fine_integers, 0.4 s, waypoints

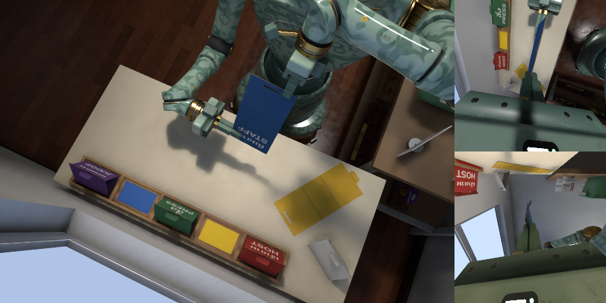R 488 -74 142, 8 100 -1, -97 7 -25, 1. L 412 12 357, 41 -3 -91, -91 7 -41, 0. Base. Camera 750 9 1062, -21 -9 -97, -41 91 0
48776,-7380,14184,-12721,10696,9603,75,41166,1179,35742,-19110,20721,-4380,45,0,0,0

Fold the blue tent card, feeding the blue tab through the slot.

48979,-7411,14418,-9365,15182,14264,43,46491,762,36004,-18979,20634,-4462,0,0,-2,-2
